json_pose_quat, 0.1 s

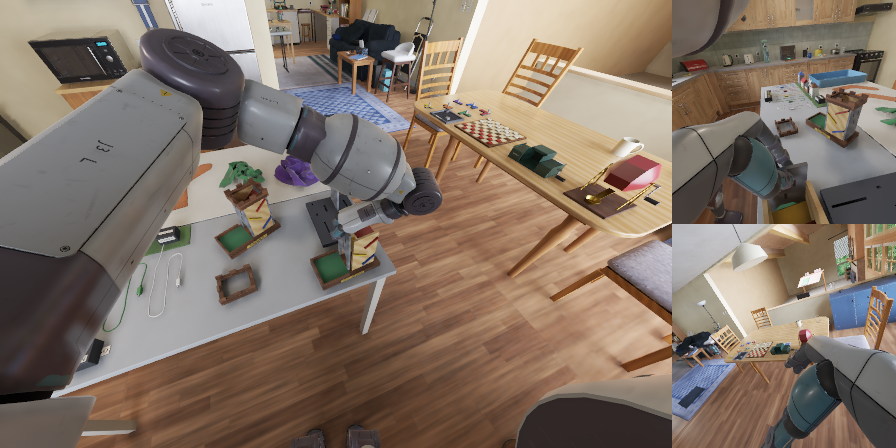R 338 -594 607, 72 31 -61, 36 -93 -5, 119, tips 21 -14 152, 30 130 154, 6 130 155. L 564 -64 219, 40 20 -90, 37 -93 -5, 1, tips 21 -47 153, 30 -67 155, 6 -69 154. Base. Head -4 48. Camera 127 -7 731, 66 -5 -75, -8 -100 0
{"right": {"position": [0.338, -0.594, 0.607], "rotation": [0.103, -0.885, -0.155, -0.428], "gripper": 0.119, "thumb": [0.021, -0.014, 0.152], "index": [0.030, 0.130, 0.154], "middle": [0.006, 0.130, 0.155]}, "left": {"position": [0.564, -0.064, 0.219], "rotation": [0.065, -0.957, -0.181, -0.219], "gripper": 0.001, "thumb": [0.021, -0.047, 0.153], "index": [0.030, -0.067, 0.155], "middle": [0.006, -0.069, 0.154]}, "base": [0.000, 0.000, 0.000], "head": [-0.076, 0.843]}

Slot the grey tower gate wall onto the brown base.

{"right": {"position": [0.338, -0.594, 0.608]}, "left": {"position": [0.564, -0.065, 0.217], "rotation": [0.064, -0.957, -0.181, -0.218], "gripper": 0.000, "thumb": [0.023, -0.065, 0.146], "index": [0.030, -0.056, 0.150], "middle": [0.006, -0.064, 0.151]}}
